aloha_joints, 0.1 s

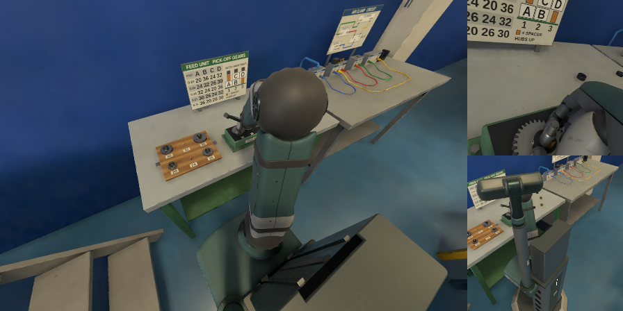R joints 28 7 129 2 34, 510 -208 913, 30 22 -93, 58 -82 0, 12, tips 18 28 107, 17 65 108, 6 45 63. Torso joints 516. Base. Camera 4 133 1462, 53 -33 -78, -53 -85 0
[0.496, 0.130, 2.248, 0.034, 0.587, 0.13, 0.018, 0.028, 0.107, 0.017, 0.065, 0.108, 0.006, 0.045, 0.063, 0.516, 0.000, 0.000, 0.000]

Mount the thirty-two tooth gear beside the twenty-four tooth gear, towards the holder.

[0.496, 0.139, 2.251, 0.021, 0.588, 0.00, 0.019, 0.045, 0.099, 0.020, 0.049, 0.099, 0.006, 0.044, 0.064, 0.516, 0.000, 0.000, 0.000]
